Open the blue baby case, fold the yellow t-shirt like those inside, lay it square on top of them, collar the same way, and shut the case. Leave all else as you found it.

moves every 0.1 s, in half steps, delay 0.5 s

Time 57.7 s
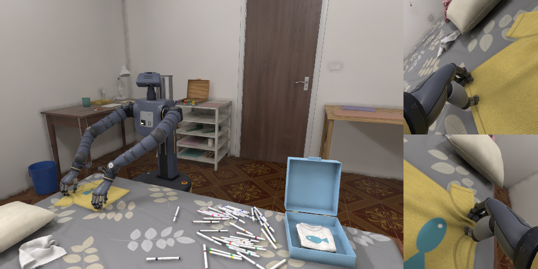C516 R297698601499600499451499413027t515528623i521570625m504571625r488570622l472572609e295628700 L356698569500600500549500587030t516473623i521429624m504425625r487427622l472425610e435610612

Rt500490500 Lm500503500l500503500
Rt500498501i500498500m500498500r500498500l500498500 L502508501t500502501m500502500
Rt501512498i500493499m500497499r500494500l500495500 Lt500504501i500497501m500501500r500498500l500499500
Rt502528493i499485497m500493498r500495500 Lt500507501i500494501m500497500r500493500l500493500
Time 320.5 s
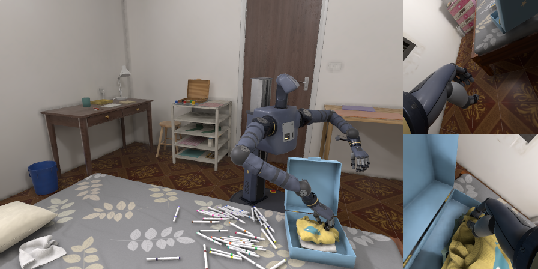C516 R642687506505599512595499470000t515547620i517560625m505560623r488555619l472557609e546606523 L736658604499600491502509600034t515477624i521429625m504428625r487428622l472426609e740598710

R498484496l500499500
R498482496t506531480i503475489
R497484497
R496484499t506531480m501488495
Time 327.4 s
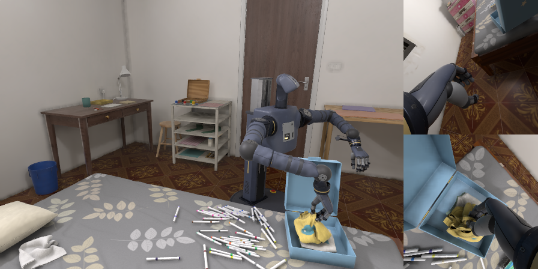C516 R627669501454586523584551480000t517547621i520560626m503558625r488554619l472555609e555598518 L736658603499600491502509600034t515477624i521429625m504428625r487428622l472426609e740598710

R519502503
R520502504500500503500
R520502504499500504500
R519504503
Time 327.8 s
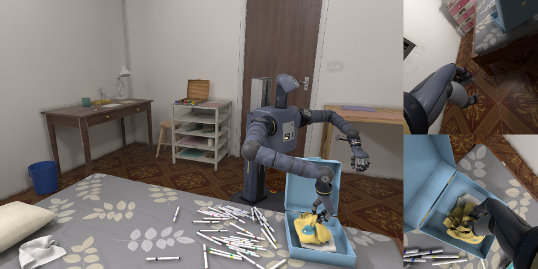C516 R629670501452584524583553480000t517547621i520560626m503558625r488554619l472555609e558599517 L736658603499600491502509600034t515477624i521429625m504428625r487428622l472426609e740598710

R519504503500500503500e524496494
R516504503
R516502503502500501500
R513504503502500501500
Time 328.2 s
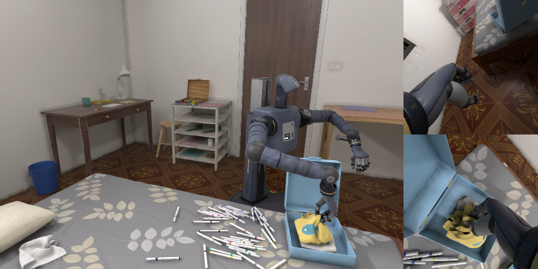C516 R633670502449583524581555481000t517547621i520560626m503558625r488554619l472555609e563599516 L736658603499600491502509600034t515477624i521429625m504428625r487428622l472426609e740598710

R513506503
R514506505500500503500
R516506503
R513506503
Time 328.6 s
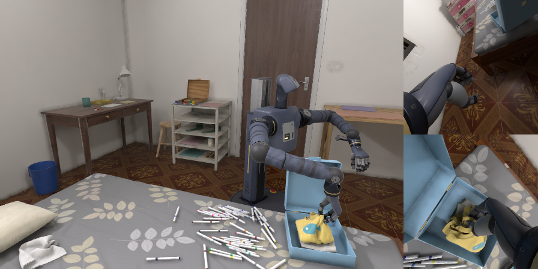C516 R636671502448582524581556482000t517547621i520560626m503558625r488554619l472555609e567599515 L736658603499600491502509600034t515477624i521429625m504428625r487428622l472426609e740598710

R513506503
R513506503502498501500
R514506505500498503500
R512506505
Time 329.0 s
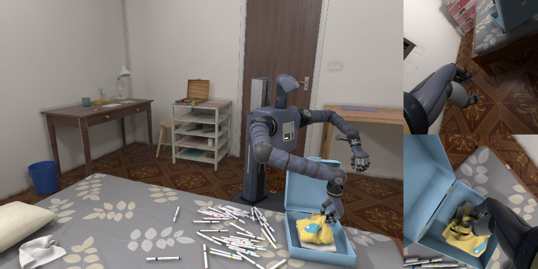C516 R640672503447581525580558482000t517547621i520560626m503558625r488554619l472555609e571600515 L736658603499600491502509600034t515477624i521429625m504428625r487428622l472426609e740598710

R510506504
R507504504
R506502502
hold
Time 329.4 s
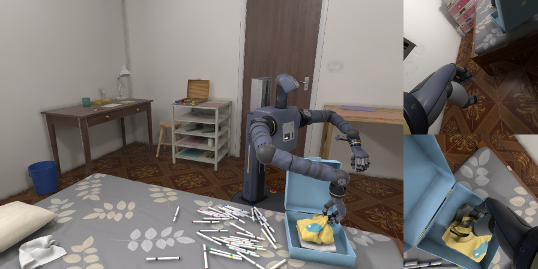C516 R642674504446580525579559483000t517547621i520560626m503558625r488554619l472555609e575601514 L736658603499600491502509600034t515477624i521429625m504428625r487428622l472426609e740598710

hold
hold
R500502500
R503502500
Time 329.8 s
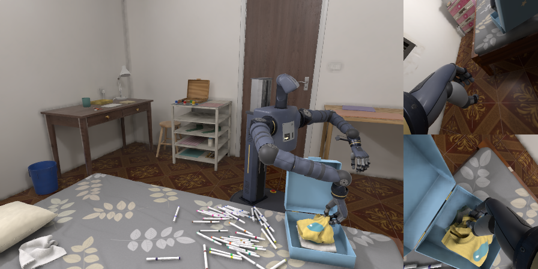C516 R644675505446580525579559483000t517547621i520560626m503558625r488554619l472555609e576602514 L736658603499600491502509600034t515477624i521429625m504428625r487428622l472426609e740598710

R504502501502500501500
R506504502
R506506502
R509506502
R509508502
R509508502
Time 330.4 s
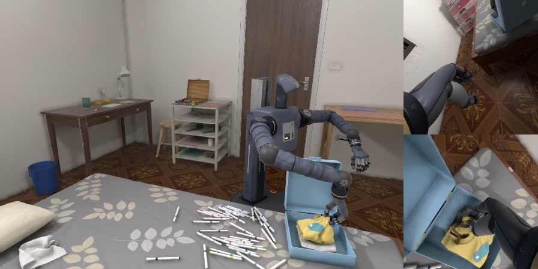C516 R645675505446580525579559483000t517547621i520560626m503558625r488554619l472555609e577602514 L736658603499600491502509600034t515477624i521429625m504428625r487428622l472426609e740598710

R506508502
R506508502
R506510502
R507510504
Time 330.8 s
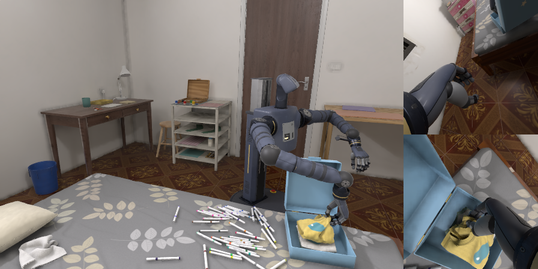C516 R646676505445580525579559483000t517547621i520560626m503558625r488554619l472555609e579603514 L736658603499600491502509600034t515477624i521429625m504428625r487428622l472426609e740598710

R506510502
R506510502
R504510501
R504510501
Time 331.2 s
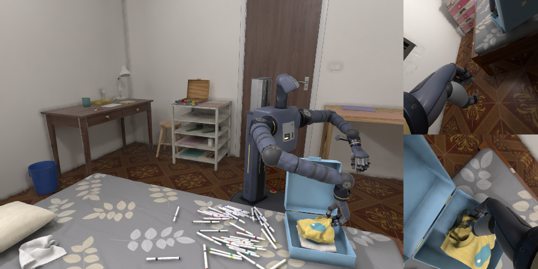C516 R647678506445580525579559483000t517547621i520560626m503558625r488554619l472555609e581604514 L736658603499600491502509600034t515477624i521429625m504428625r487428622l472426609e740598710

R503508503
R502506501
R502506501
hold
